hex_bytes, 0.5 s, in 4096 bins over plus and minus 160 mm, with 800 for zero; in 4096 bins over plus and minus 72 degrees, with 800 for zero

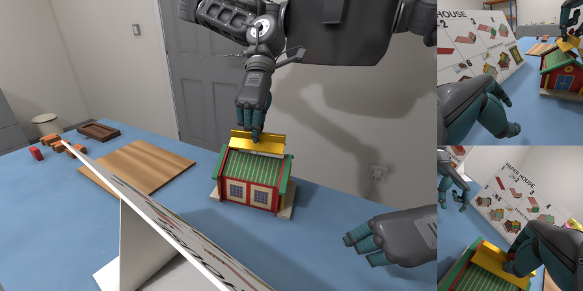R 75 230 452, 0 100 -4, -43 -3 -90, 1, tips 15 34 124, 16 56 126, 6 45 63, -10 43 56. L 226 328 247, -8 88 47, 99 0 15, 21, tips 15 -22 124, 16 -73 126, 6 -43 74, -10 -40 66. Base. Camera 397, -3 48 87, 100 5 0

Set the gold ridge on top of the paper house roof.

7DB7E58C97EC7C981BFFF800800800800800800800800800800800800800800800800800800C90800800800800800800800800800800800800800800800
